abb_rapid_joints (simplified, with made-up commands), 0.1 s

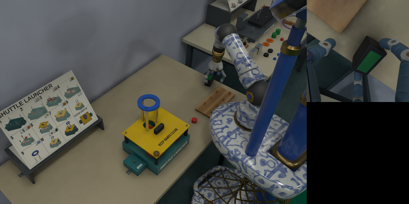R joints 15 64 -23 82 33 41 -76, 522 -269 787, 0 1 -100, 92 39 0, 88, tips 0 -54 147, 46 26 147, -42 24 147. Torso joints 586. Base. Camera -394 951 2022, 56 -44 -70, -62 -78 0
MoveAbsJ [15.3,64.0,-23.3,82.1,33.5,41.1,-75.7], v10, fine, tool0;
g_MoveTo 88.0;
Set_thumb [0.0,-54.1,146.9];
Set_index [46.1,26.4,147.1];
Set_middle [-42.3,24.4,146.6];
Set_torso [586.3];
Set_base [0.0,0.0,0.0];

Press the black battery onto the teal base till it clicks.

g_MoveTo 81.0;
Set_thumb [0.0,-50.6,146.9];
Set_index [42.2,24.4,147.1];
Set_middle [-38.3,22.0,146.6];
